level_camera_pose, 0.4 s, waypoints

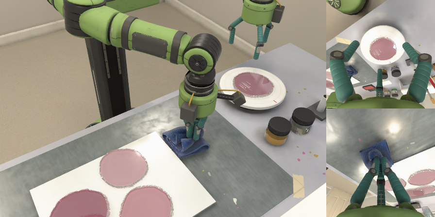R 73 550 506, -1 100 0, 56 1 -83, 7. L 253 469 771, 0 100 0, 84 0 54, 102. Camera 1451, 0 68 74, 100 0 0
R518637377499600500556501417007 L563617443500600500584500554102

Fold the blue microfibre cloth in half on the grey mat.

R518637377499600501550501414051
